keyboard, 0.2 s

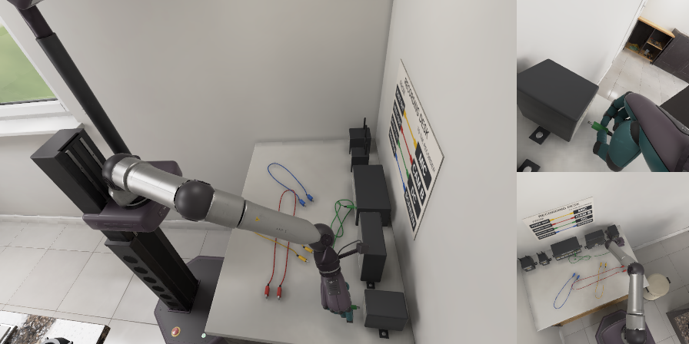R 108 878 320, 27 96 -3, -10 0 -100, 1, tips 18 34 106, 19 55 109, 7 45 63, -10 43 55, -22 42 50. Base. Camera 911, -12 68 73, 98 18 0

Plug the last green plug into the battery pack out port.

> d4 s1 x1
